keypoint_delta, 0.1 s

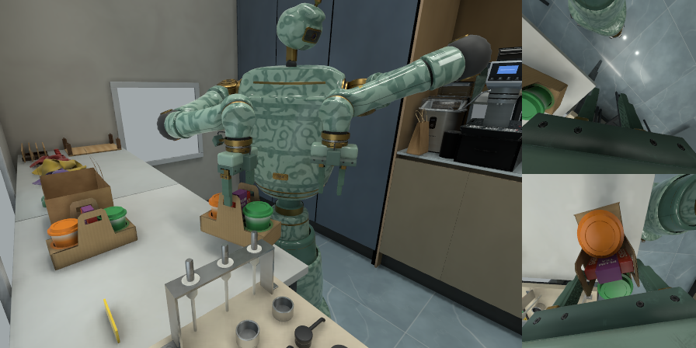R -54 273 642, 0 100 1, 52 -1 85, 85. L 186 260 653, 0 100 0, 97 0 -26, 35. Base. Camera 456, 0 32 95, 100 -1 0

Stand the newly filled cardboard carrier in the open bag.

R486453500493501511506501491 L500500500 B500500500
